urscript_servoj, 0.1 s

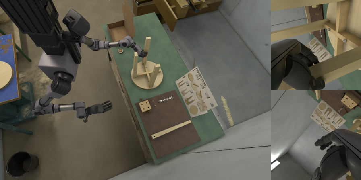R joints -50 15 135 0 26 -172, 310 -284 1244, 53 17 83, 81 18 -56, 96, tips 15 -12 123, 26 105 124, 5 106 125, -16 106 122, -40 102 103. L joints 10 25 102 51 -50 -101, 620 355 1076, 85 24 -48, -23 97 7, 27, tips 14 -26 125, 22 -69 125, 5 -67 126, -12 -66 121, -32 -64 109. Torso joints 609. Base. Camera 498 -642 2409, 3 40 -92, 100 5 5
servoj([-0.8706, 0.2653, 2.3477, 0.0005, 0.4458, -3.0067]) # right
rq_move(0) # right
set_thumb([0.015, -0.012, 0.123]) # right
set_index([0.026, 0.105, 0.124]) # right
set_middle([0.005, 0.106, 0.125]) # right
set_ring([-0.016, 0.106, 0.122]) # right
set_little([-0.040, 0.102, 0.103]) # right
servoj([0.1788, 0.4371, 1.7740, 0.8905, -0.8728, -1.7550]) # left
rq_move(182) # left
set_thumb([0.014, -0.026, 0.125]) # left
set_index([0.022, -0.069, 0.125]) # left
set_middle([0.005, -0.067, 0.126]) # left
set_ring([-0.012, -0.066, 0.121]) # left
set_little([-0.032, -0.064, 0.109]) # left
set_torso([0.609])
set_base([0.000, 0.000, 0.0000])

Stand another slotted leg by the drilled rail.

servoj([-0.8710, 0.2660, 2.3493, 0.0020, 0.4445, -3.0079]) # right
servoj([0.1792, 0.4364, 1.7686, 0.8943, -0.8736, -1.7599]) # left
rq_move(180) # left
set_thumb([0.014, -0.025, 0.124]) # left
set_middle([0.005, -0.068, 0.125]) # left
set_little([-0.032, -0.065, 0.109]) # left
set_base([0.000, 0.000, -0.0001])
